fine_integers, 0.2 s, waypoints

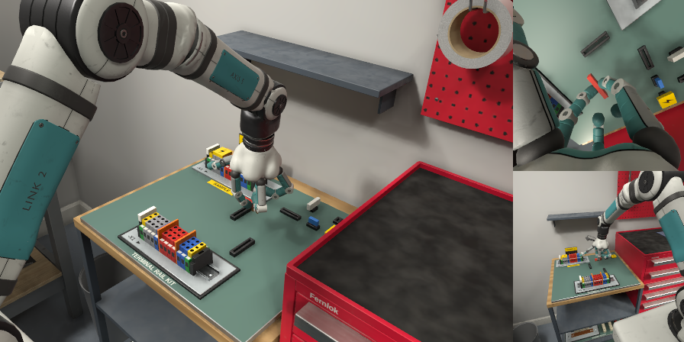R 669 87 92, 9 13 -99, -6 -99 -14, 104, tips 0 -126 121, 11 -2 148, 16 22 108, -16 22 108, -9 -2 148. Base. Camera 4 -411 650, 70 51 -50, 61 -80 3
66921,8674,9151,-30028,1058,-1224,10385,0,-12603,12144,1082,-232,14845,1566,2168,10812,-1596,2178,10824,-921,-223,14754,0,0,0

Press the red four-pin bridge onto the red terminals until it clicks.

56303,12841,11457,-30025,1051,-1101,10292,0,-12615,12140,358,-190,14514,1569,2179,10805,-1599,2188,10817,-120,-99,14314,-37,0,0
